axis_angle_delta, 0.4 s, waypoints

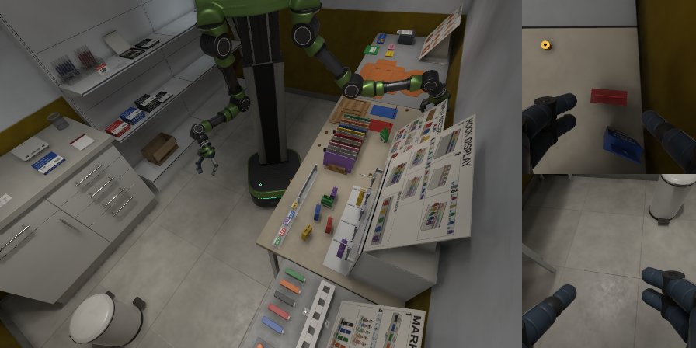R 430 -399 -8, 60 -22 -77, -34 -94 1, 64, tips 0 -41 145, 12 40 146, -12 40 146. L 302 887 114, -31 26 -91, 64 77 0, 64, tips 0 41 145, 12 -40 147, -12 -40 147. Base. Camera 1328 -20 996, -64 -5 -77, 6 99 -12

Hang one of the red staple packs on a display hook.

right position: 0.0 0.0 0.0; rotation: 0.98 -0.18 0.00 0.1; gripper: 6.4; thumb: 0.0 0.0 0.0; index: 0.0 0.0 0.0; middle: 0.0 0.0 0.0
left position: -1.6 1.3 -6.0; rotation: 0.12 0.81 -0.57 0.5; gripper: 6.4; thumb: 0.0 0.0 0.0; index: 0.0 0.0 0.0; middle: 0.0 -0.1 0.0
base: 0.0 0.0 0.0
